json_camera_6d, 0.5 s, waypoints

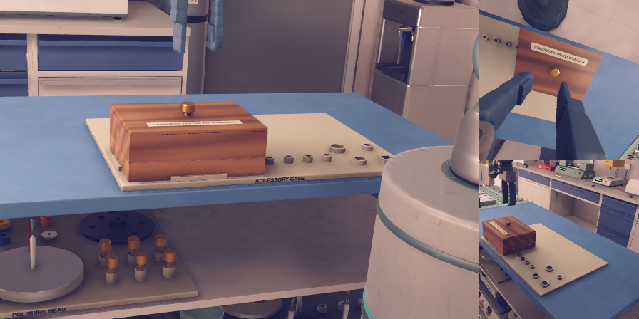R -97 -198 1245, -8 94 32, -94 4 -35, 45. Base. Camera 455, 8 -94 -33
{"arm": {"position": [-0.097, -0.198, 1.245], "rotation": [0.342, 0.328, -0.880, -0.936, 0.041, -0.349], "gripper": 0.045}, "base": [0.000, 0.000, 0.000]}

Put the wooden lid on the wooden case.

{"arm": {"position": [-0.097, -0.196, 1.246], "rotation": [0.342, 0.328, -0.880, -0.936, 0.041, -0.349], "gripper": 0.045}, "base": [0.000, 0.000, 0.000]}
